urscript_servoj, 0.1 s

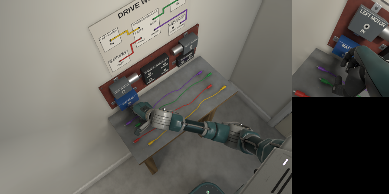R joints 27 13 -40 100 2 -71 49, 585 29 128, 17 19 -97, 99 -4 16, 14, tips 17 27 106, 18 67 107, 6 44 74, -10 41 66, -21 39 60. Torso joints 868. Base. Camera 180 146 1112, 42 -19 -89, -60 -79 -12
servoj([0.4688, 0.2184, -0.7000, 1.7422, 0.0320, -1.2460, 0.8586])
rq_move(219)
set_thumb([0.017, 0.027, 0.106])
set_index([0.018, 0.067, 0.107])
set_middle([0.006, 0.044, 0.074])
set_ring([-0.010, 0.041, 0.066])
set_little([-0.021, 0.039, 0.060])
set_torso([0.868])
set_base([0.000, 0.000, 0.0000])

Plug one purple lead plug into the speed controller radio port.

servoj([0.4645, 0.2156, -0.6479, 1.6532, 0.1943, -1.1916, 1.0180])
rq_move(218)
set_thumb([0.017, 0.027, 0.105])
set_index([0.017, 0.068, 0.108])
set_ring([-0.010, 0.040, 0.066])
set_little([-0.021, 0.040, 0.059])
